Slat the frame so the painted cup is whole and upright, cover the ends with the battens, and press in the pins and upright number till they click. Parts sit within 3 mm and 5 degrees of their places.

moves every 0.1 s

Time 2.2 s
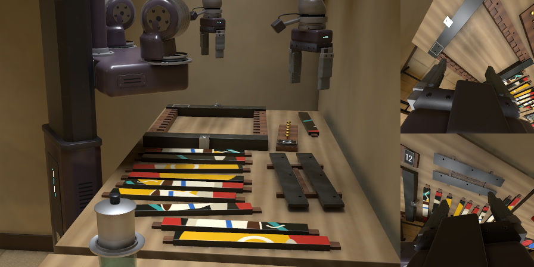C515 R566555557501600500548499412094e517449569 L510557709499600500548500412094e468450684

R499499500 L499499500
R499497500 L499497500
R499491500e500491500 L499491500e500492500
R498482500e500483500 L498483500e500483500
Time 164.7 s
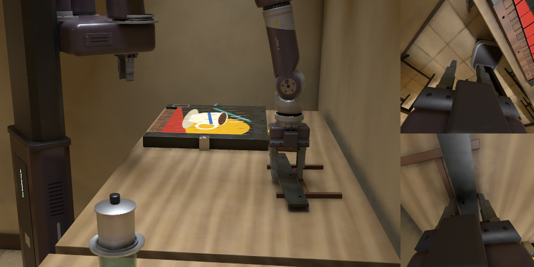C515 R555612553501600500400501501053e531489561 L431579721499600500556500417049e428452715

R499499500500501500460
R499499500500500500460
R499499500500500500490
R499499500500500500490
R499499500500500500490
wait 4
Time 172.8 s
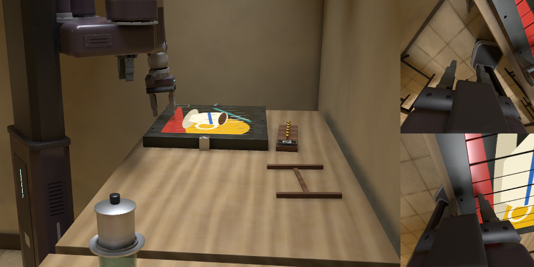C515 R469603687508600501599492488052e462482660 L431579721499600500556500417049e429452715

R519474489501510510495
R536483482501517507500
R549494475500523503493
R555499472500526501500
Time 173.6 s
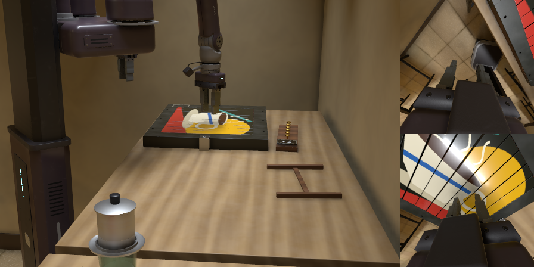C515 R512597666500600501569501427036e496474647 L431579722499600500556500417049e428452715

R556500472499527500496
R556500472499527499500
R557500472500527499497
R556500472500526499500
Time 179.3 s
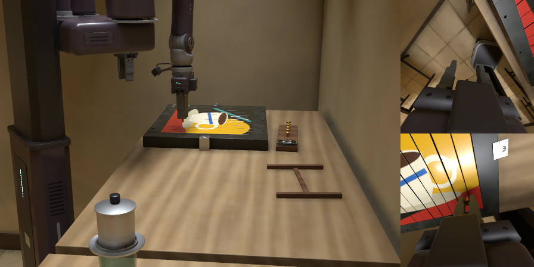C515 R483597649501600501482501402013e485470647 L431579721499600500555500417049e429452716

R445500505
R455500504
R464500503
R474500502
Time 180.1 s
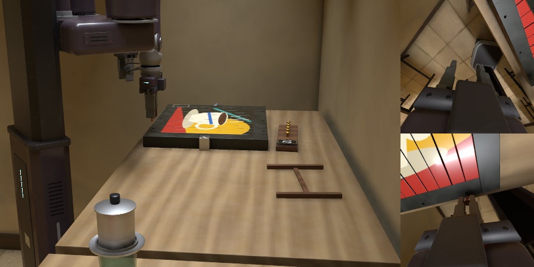C515 R461597652500600501482501402013e461470652 L431579721499600500555500417049e429452716

hold
hold
R500499499
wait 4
R500504499
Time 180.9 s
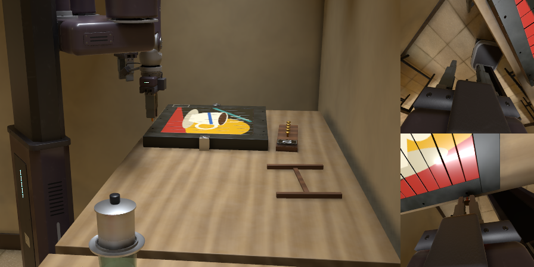C515 R461597652500600501482501402013e462470653 L431579721499600500556500417049e429452715

R501509500
R501511500
R500511499
R499509498
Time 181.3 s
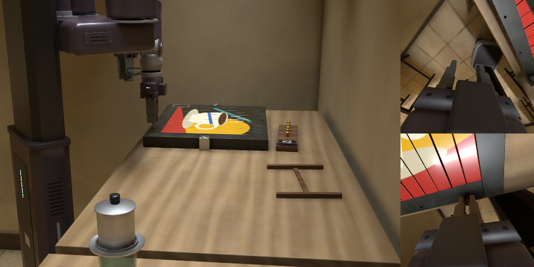C515 R462602652500600501482501402013e462475654 L431579721499600500556500417049e429452715

R499507498
R500504499
hold
hold
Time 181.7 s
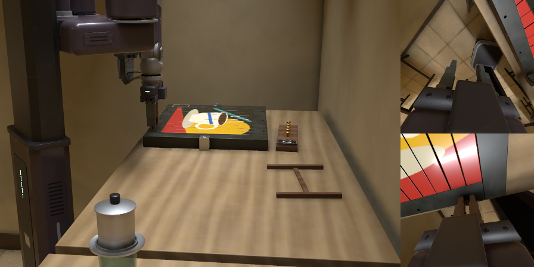C515 R462604652500600501482501402013e462477655 L431579721499600500556500417049e429452715

hold
hold
R499502499
R499505498
R500505499
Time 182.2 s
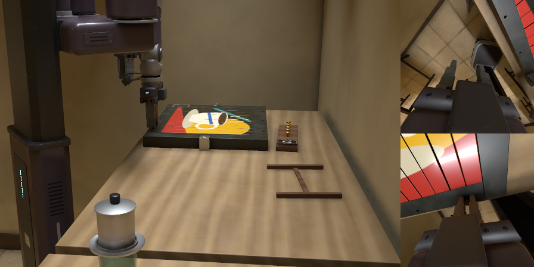C515 R462605652500600501482501402013e462478655 L431579721499600500556500417049e429452715

R500505499
hold
hold
hold
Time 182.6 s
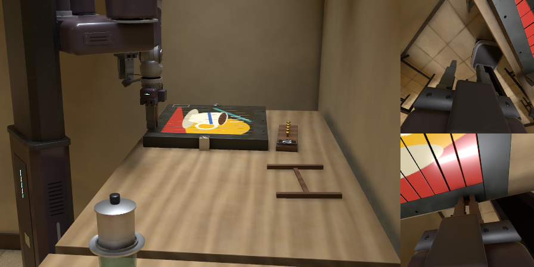C515 R461606652500600501482501402013e462479655 L431579721499600500556500417049e429452715

R500500498500500499510
R500500498500500499509
hold
R500500499
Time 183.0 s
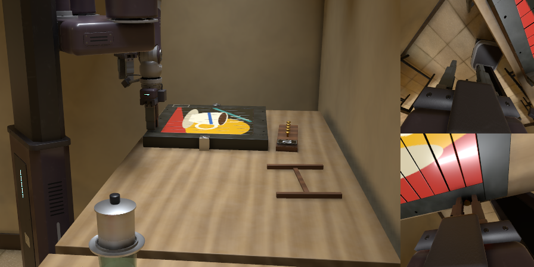C515 R462606652501600501482501402022e461480655 L431579721499600500556500417049e429452715

R500494499
R500482499
R500481499500500500478
R500491499
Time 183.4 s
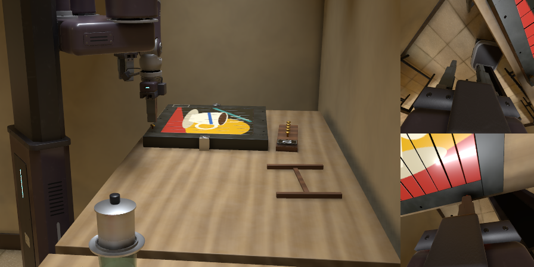C515 R462601652501600501482501402000e461474654 L431579721499600500556500417049e429452715

R500498499
hold
R500502499
R500506498
R500510498
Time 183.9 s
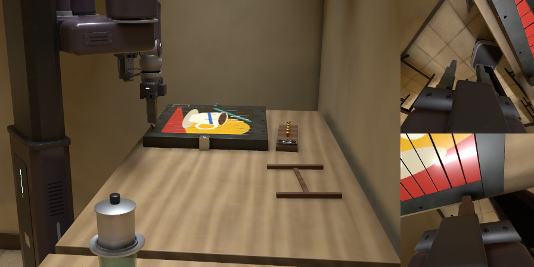C515 R462602652501600501482501402000e462475654 L431579721499600500556500417049e429452715

R500512499
R500511499
R500512499
R501510499
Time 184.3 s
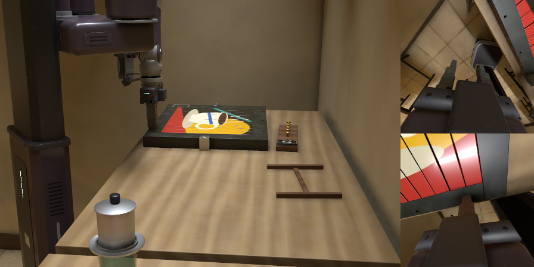C515 R462605652501600501482501402000e462479655 L431579721499600500556500417049e429452716

R500500499500500500510
R500499499500500500505
hold
hold
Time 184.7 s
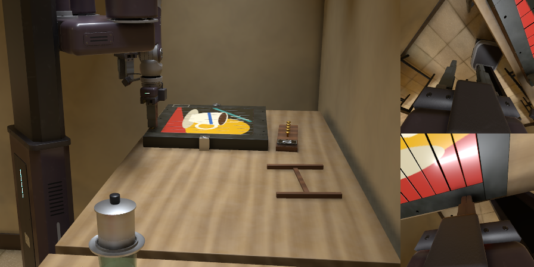C515 R462606652500600501482501402000e462479655 L431579721499600500556500417049e429452715

hold
R500494498 L494497499
R502487498 L486496499
R512481498 L477494498
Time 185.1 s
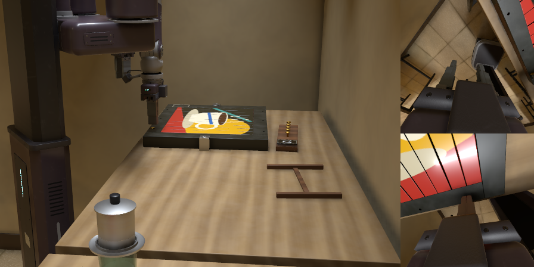C515 R463602652500600501482501402000e462476654 L427578722500600500555500417049e426451716

R524479498500500500507 L473492498
R540486497 L478493498
R553495496500500500508 L486496498
R560499497 L494498498500500500500
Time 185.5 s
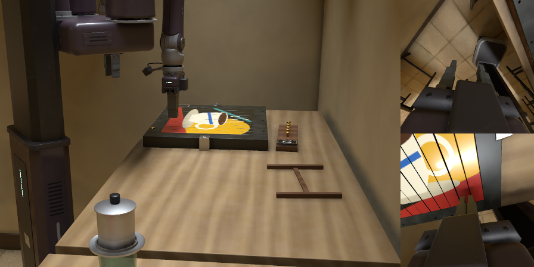C515 R482597651500600501482501402006e479470650 L418576722500600500555500417049e418449716

R561500497500500500504
R560500497
R559500497 L499499499
R559499497
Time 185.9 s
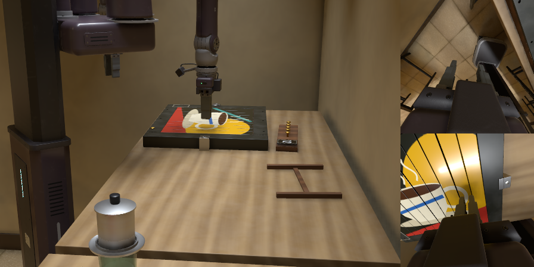C515 R508597649500600500482500402010e500471642 L418576722500600499555500417049e417449717

R562499498501500500505
R563499498
R561499496500500499503
R560499496
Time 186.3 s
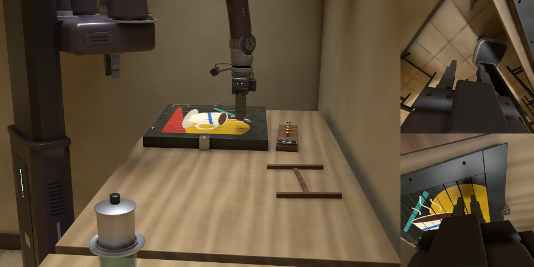C515 R536597647500600501482501402018e514474632 L418576721500600499556500417049e417449717

R560500496500500499503
R558500497
R554499497
R545499497
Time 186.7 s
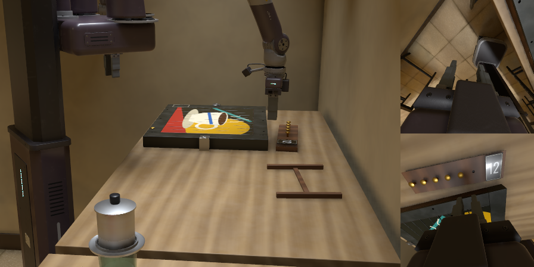C515 R560597646500600501482501402021e524482624 L418576721500600499556500417049e417449717

R535499498
R525499499e502521493 Le501500501
R516500499500500499503
R508499499
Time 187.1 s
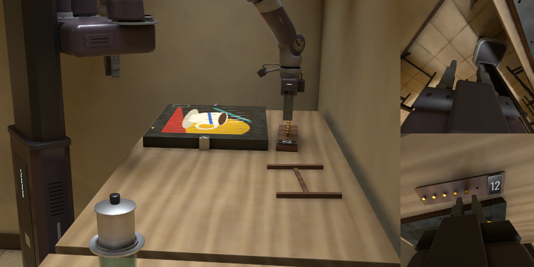C515 R570597645500600501482501402024e526491621 L418576721500600500556500417049e417449717

hold
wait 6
L500499499
hold
hold
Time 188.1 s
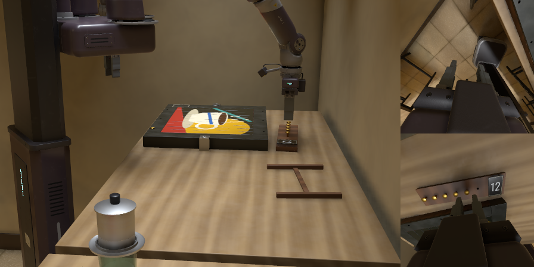C515 R570597645501600501482501402024e526491621 L418576721500600499556500417049e417449717

hold
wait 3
R499507500
R499516500500501499500
R499521499
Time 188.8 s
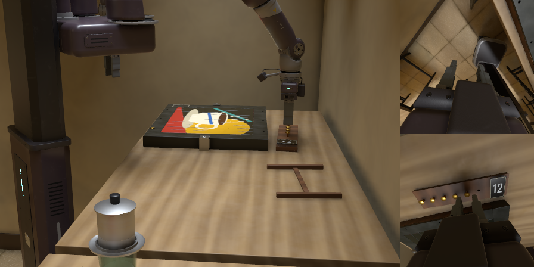C515 R570602645501600501481501402024e526494621 L418576721500600499556500417049e417449717

R500521499
R500519499
R500514499
R499508499
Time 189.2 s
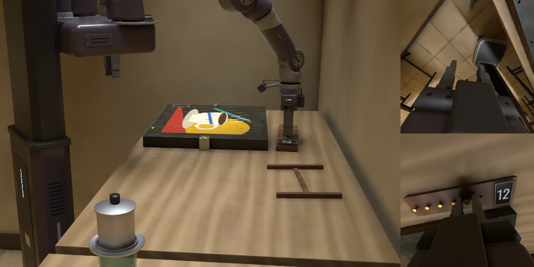C515 R570609645501600501481501402024e526503621 L418576721500600499556500417049e417449717

R499503500
R500501500
hold
hold
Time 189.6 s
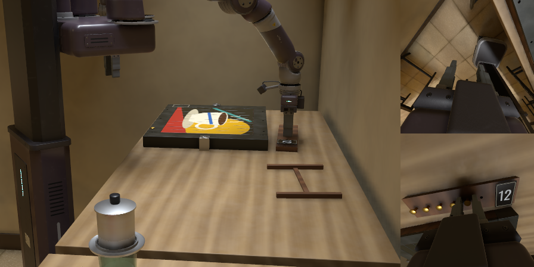C515 R570610646501600501481501402024e525505621 L418576721500600499556500417049e417449717

R499499499500500500476
hold
hold
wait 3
R499492499 L497499499
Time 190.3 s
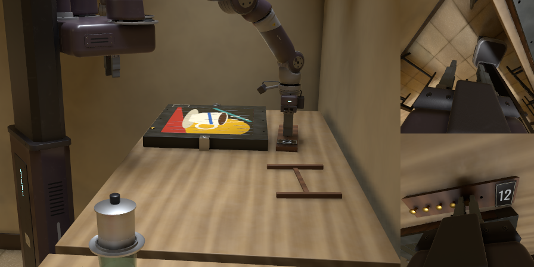C515 R570610645501600501481501402013e525505621 L418576721500600499556500417049e417449717

R498483499 L494498499
R492472502 L492497499
R482466505 L493498499
R464475512e496477505 Le499499506
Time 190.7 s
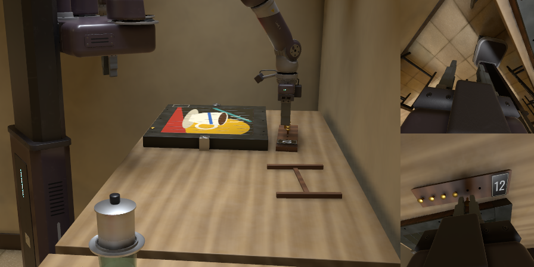C515 R567600647502600501481501402013e525491623 L416575721500600499556500417049e415448717

R447489518
R440496522
R439499522 L499499499
R440499521
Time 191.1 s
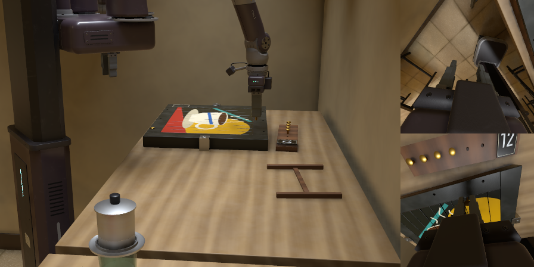C515 R543597657502600500481501402013e513481632 L416575722500600499556499417049e415448718

R439500521
R440500521
R440499521
R439499522
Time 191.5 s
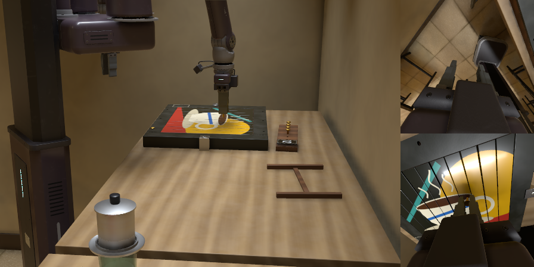C515 R516597667502600501481501402013e498477642 L416575721500600499556500417049e415448718

R440500522
R440500522
R441500521
R442500521
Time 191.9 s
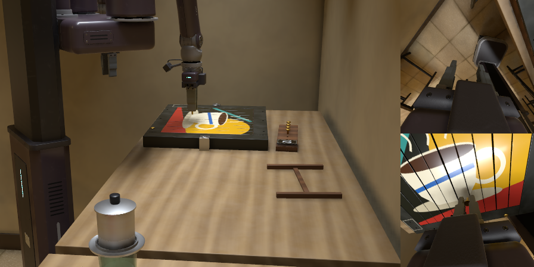C515 R491597677502600501481501402013e480476650 L416575722500600499556500417049e415448718

R445500520
R453500517
R464499513
R474499509
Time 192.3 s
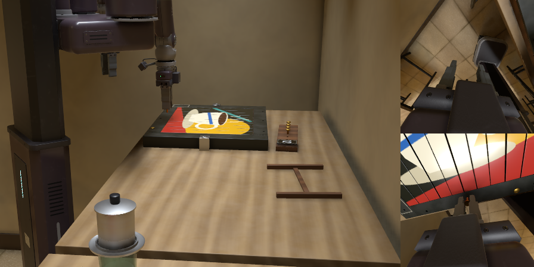C515 R470597686501600501481501402013e466477655 L415575722500600499556499417049e415448718

R483500506
R491500502
R498499500
hold
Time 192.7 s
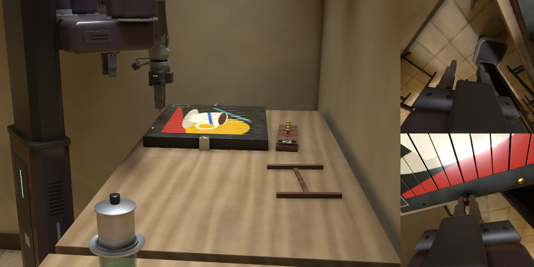C515 R465597687501600501481501402013e463478655 L416575721500600499556500417049e415448718

R500499499
hold
hold
hold
R500499498
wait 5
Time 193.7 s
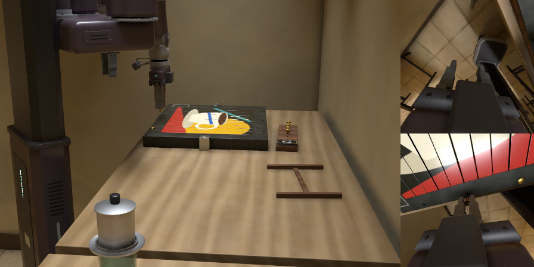C515 R465597687500600501481501402013e463478655 L416575721500600499556500417049e415448718

R500503499 Le499501495
R500508498
R500510498
R500510499
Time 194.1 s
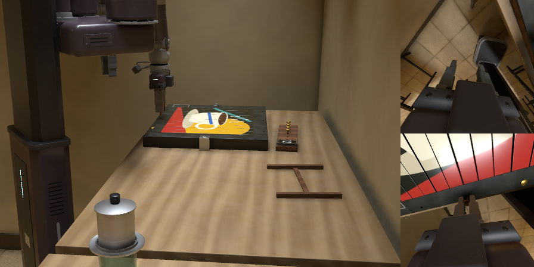C515 R466601687500600501481501402013e463481655 L416575721500600499556500417049e415448717

R500509499
R500507499
R500504499
hold
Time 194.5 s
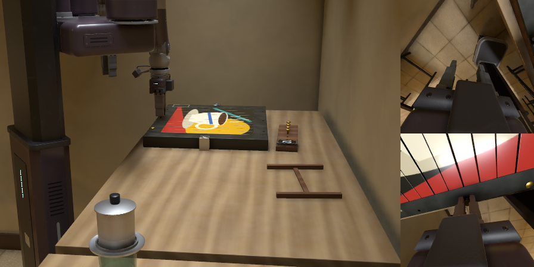C515 R466604687500600501481501402013e463484656 L416575722500600499556499417049e415448717

hold
hold
R500502499
R500504499
R500504499
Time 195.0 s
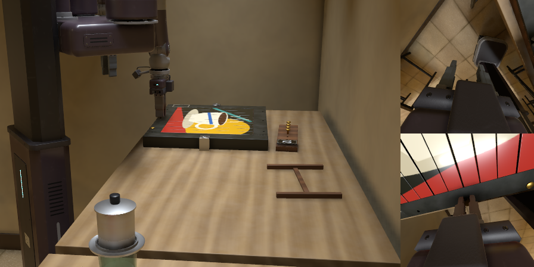C515 R466605687500600501481501402013e463485656 L416575721500600499556500417049e415448717

R500505499
hold
R500503499
hold
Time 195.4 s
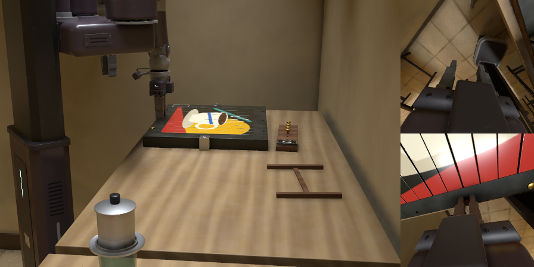C515 R465606687500600501481501402013e463486656 L415575721500600499556500417049e415448717

hold
R500501499500500500510
R500501499500500500509
hold
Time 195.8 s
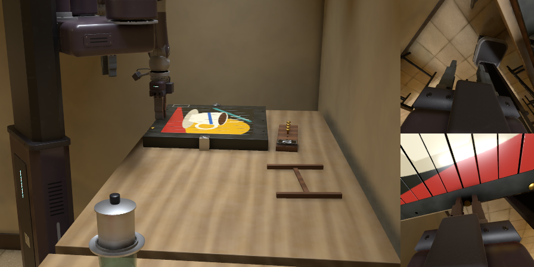C515 R465606687500600501481501402023e463486656 L416575721500600499556499417049e415448717

R500499499
R500497499
R500488499
R500480498
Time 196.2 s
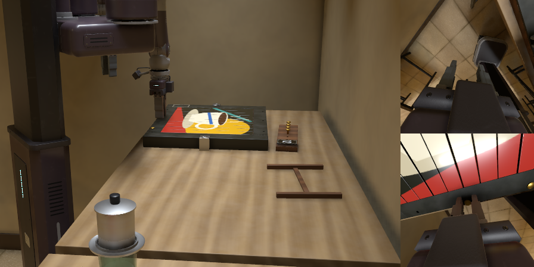C515 R466604687500600501481501402022e463484656 L416575722500600499556499417049e415448717

R500485498
R500494499
hold
R500499499500500500478
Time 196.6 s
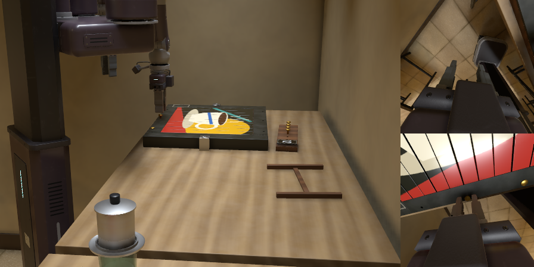C515 R466600687500600501481501402022e463481655 L416575721500600499556499417049e415448717

hold
hold
hold
R499500499
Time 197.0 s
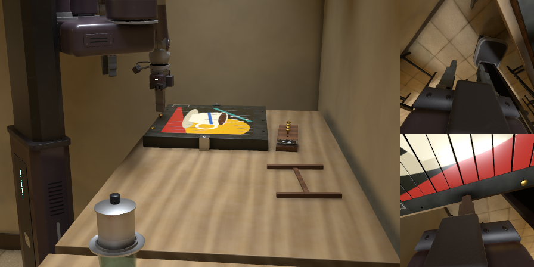C515 R466600687500600501481501402000e463481655 L416575721500600499556500417049e415448717

R499504499
R500508499
R500511499
R500512499501500500500
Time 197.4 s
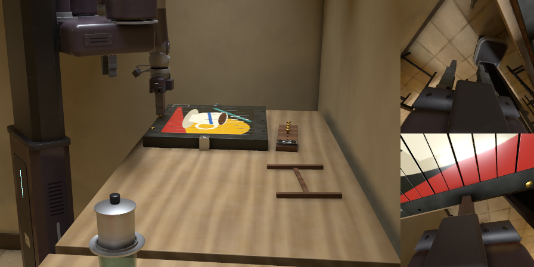C515 R466604688500600501481501402000e463484656 L416575721500600499556500417049e415448717

R500512498
R500514497
hold
hold
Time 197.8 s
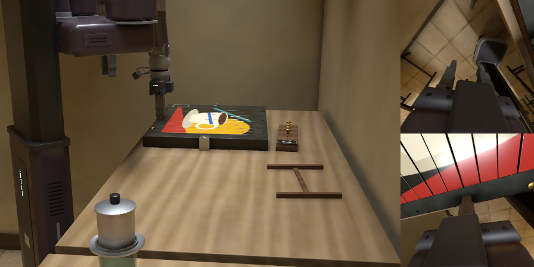C515 R465605687500600501481501402000e463486656 L415575721500600500556500417049e415448717

R500502499
R502494498
R508480495
R518469491500500500510
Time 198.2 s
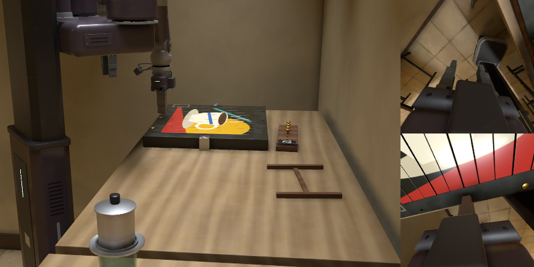C515 R468600686500600501481501402000e464481655 L416575722500600499556499417049e415448717

R535475484500500500507 L500499497500500500500
R549485477500500500508 L500499498
R557490475
R558491476500500500504
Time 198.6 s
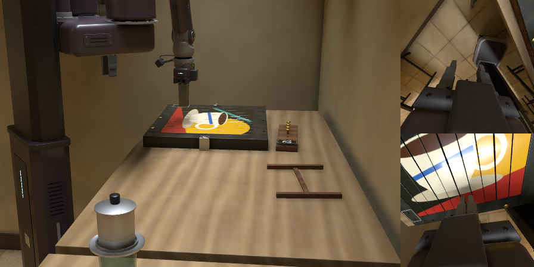C515 R490593677500600502481502402010e478473650 L416575721500600499555499417049e415448717

R557491475
R557491475499500499500
R557490475
R558490475499500499505
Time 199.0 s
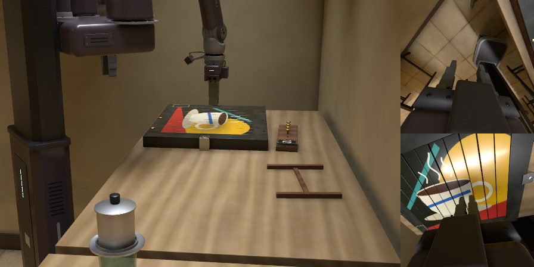C515 R515590666500600501481501402015e495470641 L416575722500600499556499417049e415448717

R558491475
R558491475500500499503
R557491475
R557491476499500499503
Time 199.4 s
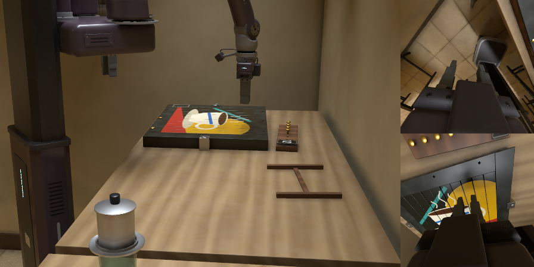C515 R540586656500600502481502402021e509470631 L416575722500600499556499417049e415448717

R557490476
R554491477
R544493481
R535494484
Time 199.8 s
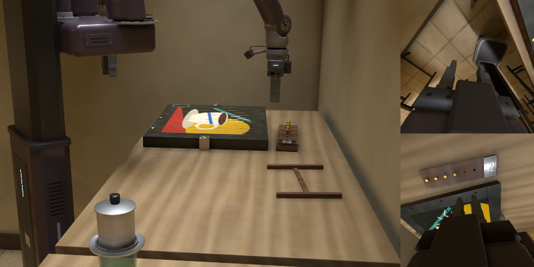C515 R561583647501600501481501402021e519474622 L416575721500600499556499417049e415448717

R524495489
R516496493500500499503
R508498496
hold
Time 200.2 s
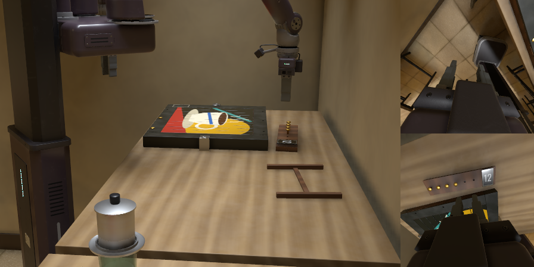C515 R567582644501600501482501402024e522476620 L416575721500600499556499417049e415448717

hold
hold
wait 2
B503503500
B512510500
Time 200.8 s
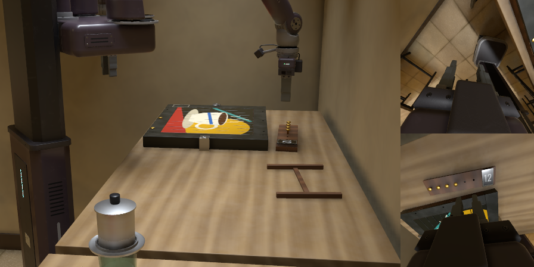C515 R567582645501600501482501402024e522476620 L416575722500600499556499417049e415448718

B523519501
B533528502
B539533502
B541535501
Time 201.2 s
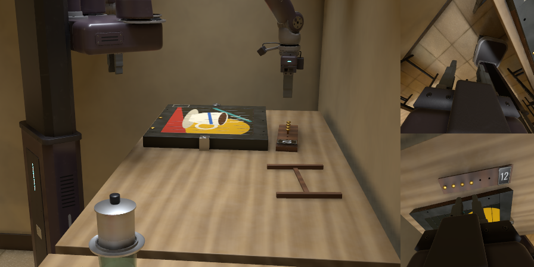C515 R572582662501600501482501402024e527476638 L420575738500600499556500417049e419448734

B538532501
B531526501
R498497494501500500500 B521517501
hold
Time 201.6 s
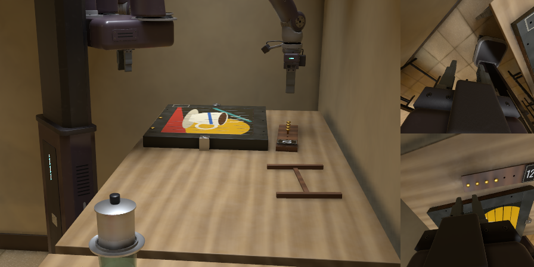C515 R577582681501600500482500402024e532476655 L425576757500600499556499417049e424448751

hold
hold
hold
hold
